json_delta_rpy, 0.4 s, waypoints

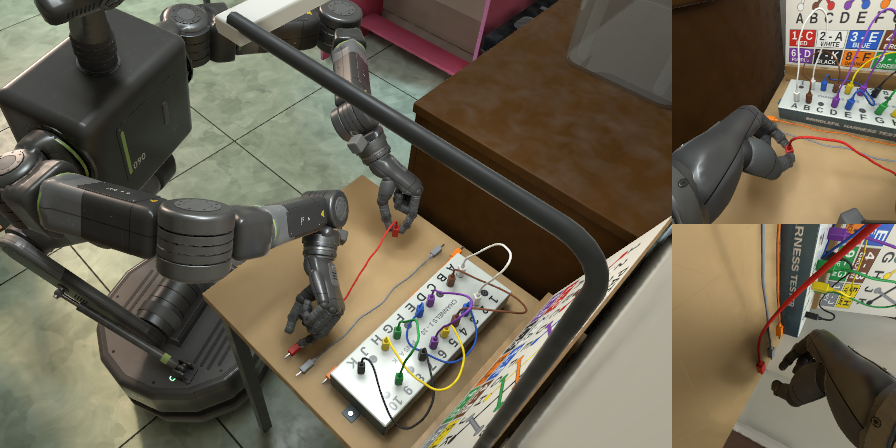R 485 -174 46, -36 -77 -54, 92 -38 -7, 8, tips 15 30 124, 15 63 126, 7 44 74, -10 40 66, -21 39 60. L 569 94 76, 11 -51 -85, -98 -22 0, 1, tips 15 -36 124, 16 -58 125, 7 -45 62, -10 -43 56, -22 -42 51. Base. Camera 714 -543 900, -24 57 -79, 92 39 0

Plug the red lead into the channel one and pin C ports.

{"right": {"position": {"x": -2.6, "y": -0.6, "z": -29.4}, "rotation": {"roll": -0.2, "pitch": -0.4, "yaw": 0.2}, "thumb": {"thumb_x": -0.1, "thumb_y": -0.7, "thumb_z": 0.0}, "index": {"index_x": -0.1, "index_y": 0.2, "index_z": 0.0}, "middle": {"middle_x": 0.0, "middle_y": -0.1, "middle_z": -0.2}, "ring": {"ring_x": 0.0, "ring_y": 0.1, "ring_z": 0.1}, "little": {"little_x": 0.2, "little_y": 0.0, "little_z": 0.1}}, "left": {"position": {"x": 0.2, "y": -0.2, "z": 0.0}, "grip": 0.00, "thumb": {"thumb_x": 0.8, "thumb_y": -8.5, "thumb_z": -2.7}, "index": {"index_x": 1.1, "index_y": 8.3, "index_z": -2.8}, "middle": {"middle_x": 0.0, "middle_y": 0.0, "middle_z": -0.2}, "ring": {"ring_x": -0.2, "ring_y": -0.2, "ring_z": -0.3}, "little": {"little_x": 0.4, "little_y": 0.0, "little_z": 0.1}}}
